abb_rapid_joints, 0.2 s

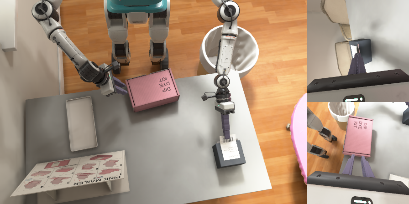R joints 81 26 -87 65 106 -74 -68, 559 -73 922, -7 42 -90, 97 23 3, 27. L joints 67 34 -98 43 4 -14 6, 783 404 852, 88 11 -47, -47 -6 -88, 0. Torso joints 401. Base. Camera 1039 26 2083, -33 3 -94, 4 100 2
T_ROB_R: MoveAbsJ [81.1,25.6,-87.4,65.3,105.9,-73.6,-67.8], vmax, fine, tool0;
T_ROB_R: g_MoveTo 26.9;
T_ROB_L: MoveAbsJ [66.5,34.5,-98.0,43.1,3.6,-14.5,6.4], vmax, fine, tool0;
T_ROB_L: g_MoveTo 0.1;
Set_torso [401.2];
Set_base [0.0,0.0,0.0];

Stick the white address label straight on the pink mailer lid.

T_ROB_L: g_MoveTo 0.0;
Set_base [0.1,0.1,0.0];
